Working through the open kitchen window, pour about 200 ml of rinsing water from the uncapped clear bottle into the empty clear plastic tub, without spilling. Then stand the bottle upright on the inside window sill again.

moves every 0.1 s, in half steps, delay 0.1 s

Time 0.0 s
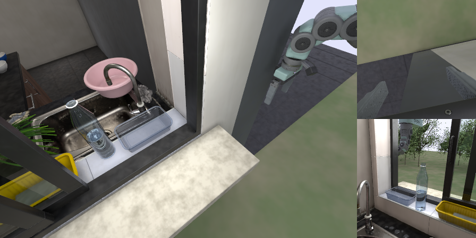C550 R603643393500600500419500441110e650576367

hold
R495500493499498502500
R484502480499492502500
R467504460499486506500
R452506441498478508500
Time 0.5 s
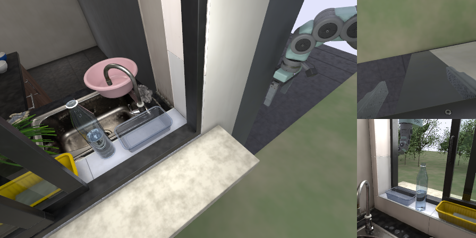C550 R600644390499600500421499438110e650577367

R444506422496472512500
R436506411495466513500
R433502405496462516500e484520478
R430498401497462519500e482516479
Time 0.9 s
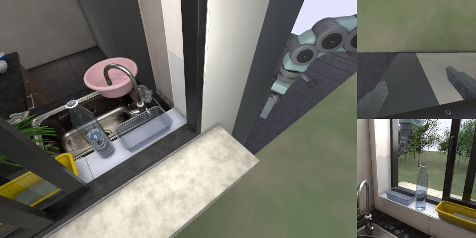C550 R588645373491600497437492423110e647581363

R434494403498460517500e486504479
R432490402499460520500e481504481
R431486404502458522500
R434482403504456522500
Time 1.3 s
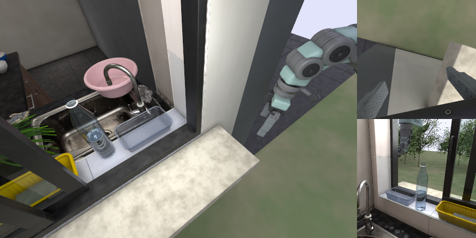C550 R575643353480598492463485408110e643583358

R429476403505456525500
R428472409506454526500e475502480
R425470415510454528500e471494482
R421466424514456530500e469494481
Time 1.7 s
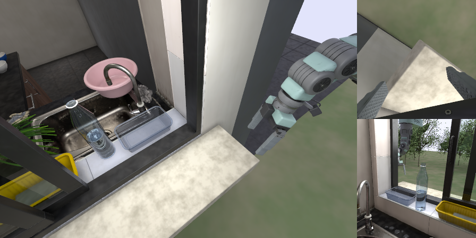C550 R560638333467594489497487401110e637584353

R413464433518458530500e458496480
R404466446521460529500e446504478
R396468465526462528500e438514471
R395472480532464526500e435506472
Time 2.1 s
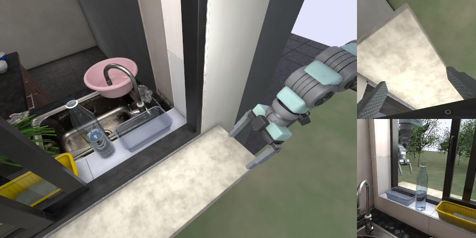C550 R542631320452587489528503404110e628583349

R397472493537468524500e441502471
R402470502541472524500e445508466
R412468503546476525500e455504465
R420464505549480524500e462502464
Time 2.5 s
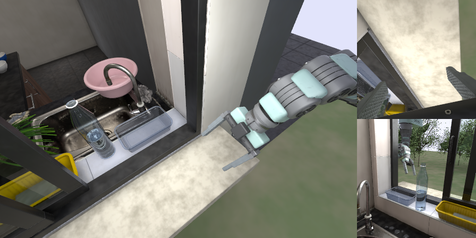C550 R523626318441580497545529415110e614585342

R431466506550482520500e464504461
R439470508552484517500e466510457
R450480514554486509500e467512455
R460490520555490502500e464512453
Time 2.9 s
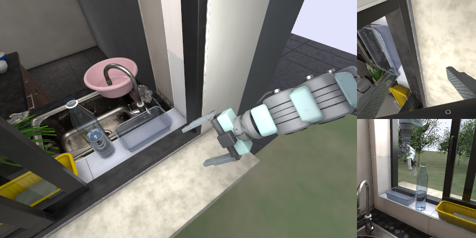C550 R507619319428568516549566443110e606586334

R470496522556492496500e469516452
R478498520556492493500e472520451
R484496517555494491500e476518451
R491496513556494489500e481520451
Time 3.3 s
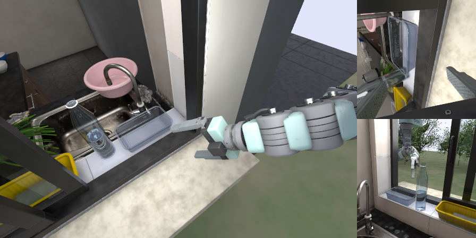C550 R501618323428559536554581476110e600589325

R496492507556494489500e485520451
R500488500556494489500e490522451
R501482494557492487500e490522451
R504480488555492486500e493524453
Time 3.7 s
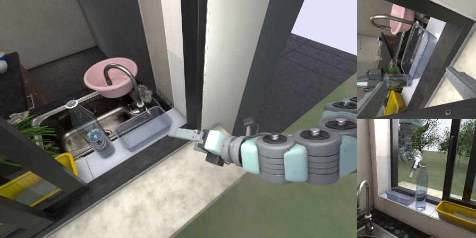C550 R500616323429546553560579511110e597593315

R506478480554492488500e496528452
R506476472554492488500e499526454
R506476463554490488500e502530454
R507472454555490491500e506530455
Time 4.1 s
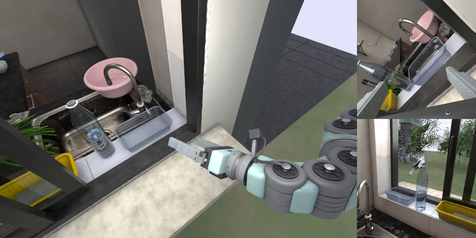C550 R501612320429532563564565540110e596598306

R510474444554490493500e509530457
R512474436554488493500e512530461
R515478426552486492500e516530466
R517480418553484494500e518530471
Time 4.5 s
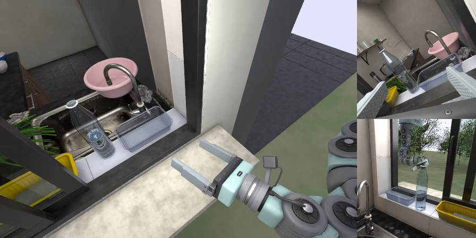C550 R503606306424508564562536570110e599605297

R517484416549484497500e520530475
R519492417544484499500e523532478
R520498429535486498500e523530483
R515500447524490497500e521526486
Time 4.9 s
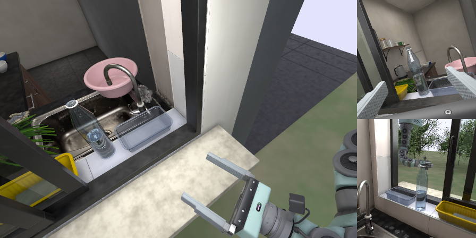C550 R507604291417490555554511583110e603611292

R509500471514494499500e514518491
R504502488
hold
hold
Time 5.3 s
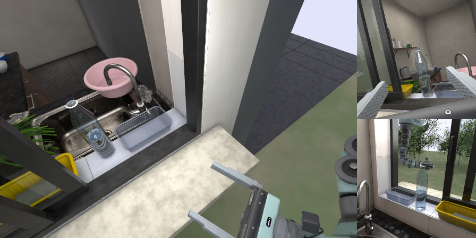C550 R509604283415484550550500586110e606615290

hold
B500501499
B502507496
B507517491
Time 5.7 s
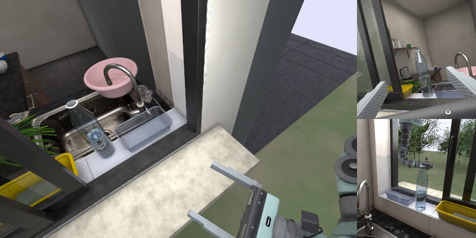C550 R509604283415485550550500586110e606615290

B511528485
R496498500 B515538479
B518546475
B521552471
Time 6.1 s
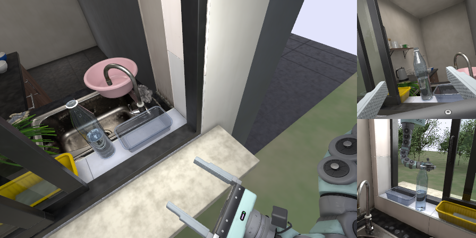C550 R499604287417485553554500584110e595615290

B523557469
B524559467
B524559467
B523556469
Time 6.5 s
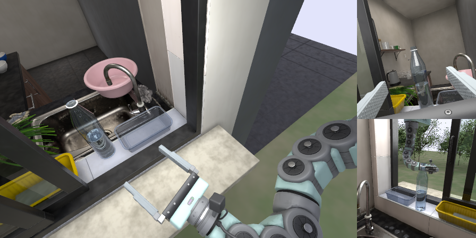C550 R472604299423484562563500578110e572615291

B521552471
B518545475
B515537479
B511528484
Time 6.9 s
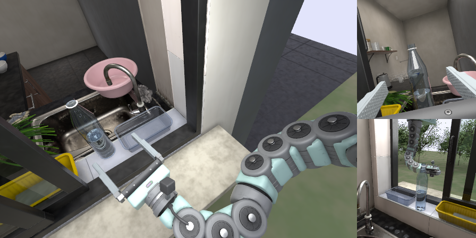C550 R452604311428484568569500572110e550615294

B507518490
hold
hold
hold
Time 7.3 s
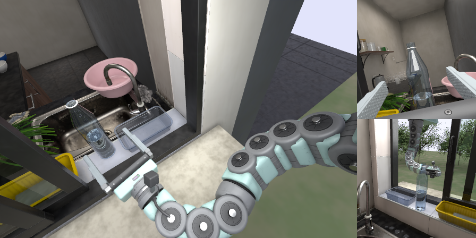C550 R446604315430484570571500571110e542615296

hold
hold
hold
R486510513498500499500
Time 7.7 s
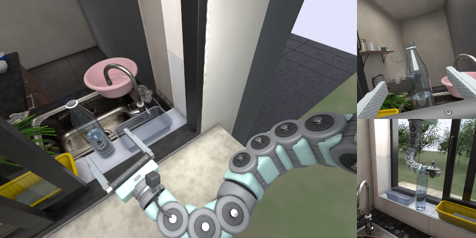C550 R447604314430484570571500571110e542615296

R471520525497500496494
R458528536496500495500
R451534544494500494489
R449538550493498492500
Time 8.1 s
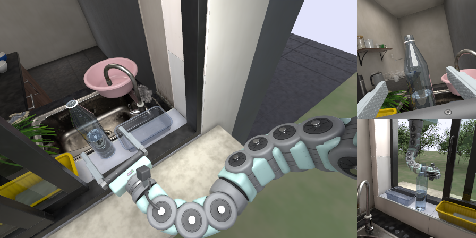C550 R440608320430487571571500570110e539615296

R449536550491498491488
R448536551490498490500
R448532551489498492500
R450526551492498494500
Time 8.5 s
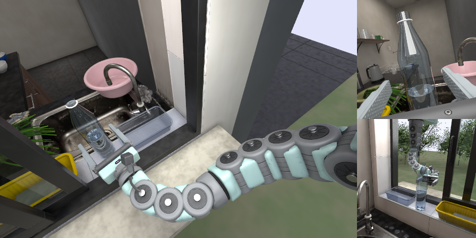C550 R428615331430495571571500570096e533615296

R453522545494498494500
R462516541
R469506533
R478506524
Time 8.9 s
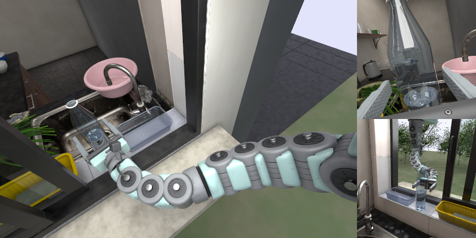C550 R418619340430499571571500570096e526613295

R484502514
R492504507
hold
hold
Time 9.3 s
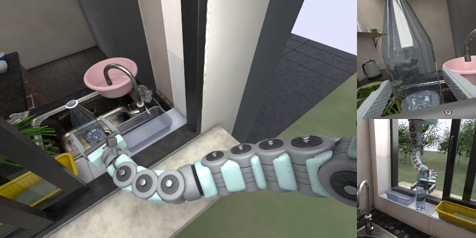C550 R416619343429499571571500571096e523612295

R500500500498500499465
hold
hold
hold
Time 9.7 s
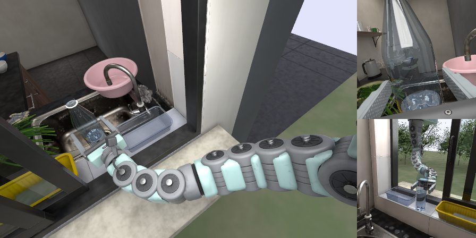C550 R416619343429500571571500571094e523611295

hold
hold
hold
hold
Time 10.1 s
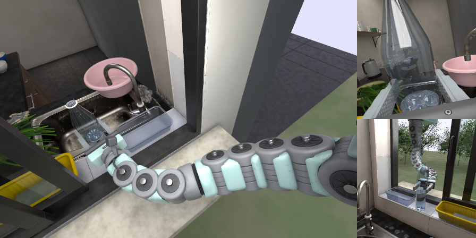C550 R416619343429500571571500571066e523611295

R500498500
R500490500
R500480500502500501494
R498466499
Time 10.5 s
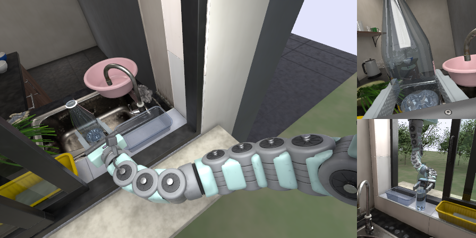C550 R416619343429501571571500571066e523611295

R497460501
R497458501
R497460501
R499472502
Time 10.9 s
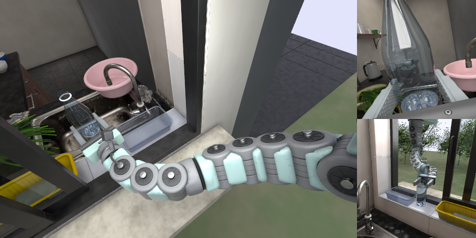C550 R416612343429500571571500571066e523609298

R499484502
R500492500500500500500
hold
hold
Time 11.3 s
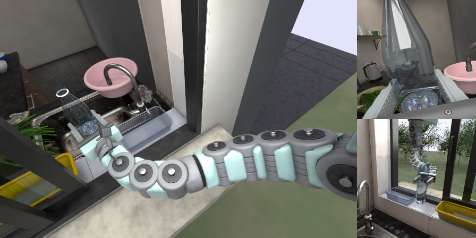C550 R416608343429500571571500571066e523607299

hold
R500490500494502506500
R503480499488502514500
R504474497480504521500
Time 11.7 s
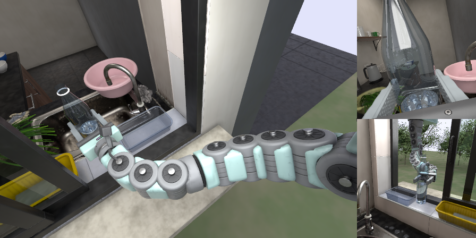C550 R416607343430500571571504570066e523607299

R506472497477504526500
R505472498476506528500
R505476498475506530500
R504482497475508530500
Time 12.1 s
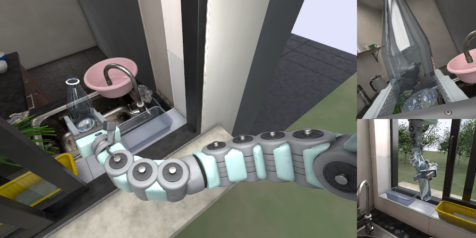C550 R418602342432500573570529565066e522606298

R505490496475508530500
R504494497475508530500
R502496496474506532500
R500502496476506532500
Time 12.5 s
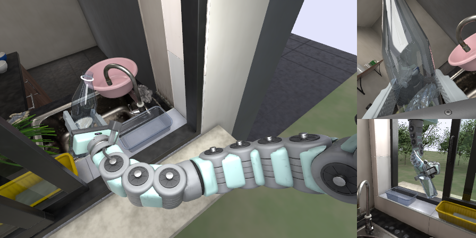C550 R419600342436500577564555553066e520606294

R500508496476506532500
R499516497476506532500
R499526497474506532500
R499534497477506531500
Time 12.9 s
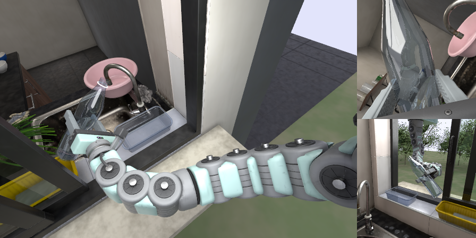C550 R419603341440499580550577539066e518608289

R497540496476504532500
R497540494477502531500
R496538495478502529500
R496536498480502525500
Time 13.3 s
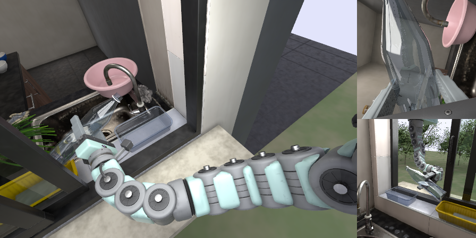C550 R418610340442499581535590525066e516611284

R496530498482500525500
R499526502484500521500
R498522499485500519500
R497516496488500518500
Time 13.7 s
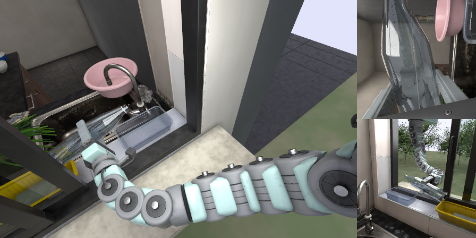C550 R418618340443500582517598512066e515613281

R498514499490500515500
R498512499491500513500
R497508501492500511500
R497506501492500511500
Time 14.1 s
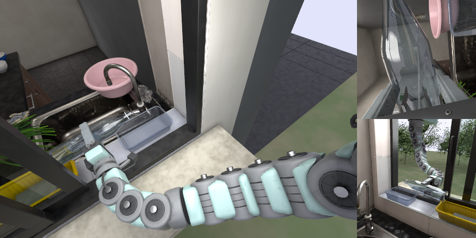C550 R417621340443499582507600506066e515613279

R499504502493500510500
R500502500494500508500
R500502500494500508500
R498502499496500507500
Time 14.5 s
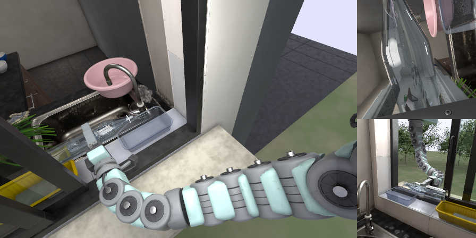C550 R417622340443500582500600500066e514614279

R498502499497500505500
R498502499494500506500
R499500502494500506500
hold
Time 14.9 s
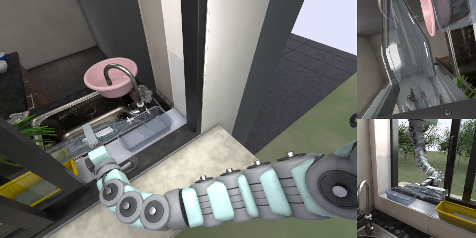C550 R417623340443500582495600496066e514614279

hold
hold
hold
hold
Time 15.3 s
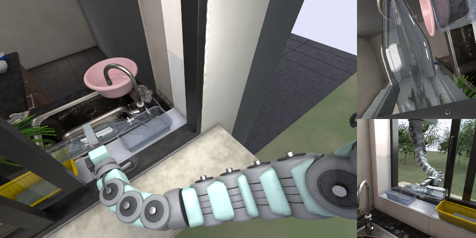C550 R417623340443500582495600496066e514614279

hold
hold
hold
hold
